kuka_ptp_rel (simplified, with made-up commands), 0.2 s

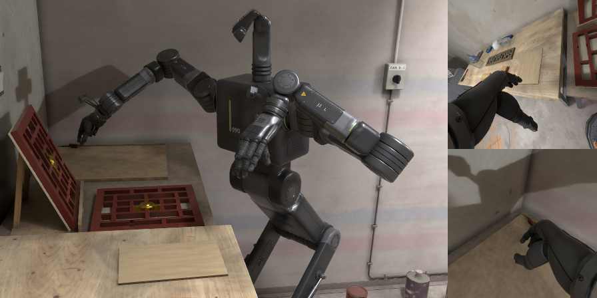R joints 51 112 -72 111 47 -63 138, 290 -686 932, 42 -13 -90, -28 -96 1, 16, tips 15 25 124, 15 69 125, 6 43 74, -10 40 66, -21 39 60. L joints 77 69 -37 142 80 -104 63, 336 253 1082, 0 0 -100, -100 0 0, 96, tips 15 12 123, 21 -106 124, 4 -106 125, -13 -107 122, -28 -104 102. Torso joints 274. Base. Camera 1240 1021 1497, -69 -66 -30, -70 72 2

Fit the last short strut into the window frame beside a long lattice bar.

R: PTP_REL {A1 -0.39, A2 -3.89, A3 0.99, A4 -10.79, A5 3.91, A6 -4.80, A7 2.15}
R: GRIP(15.3)
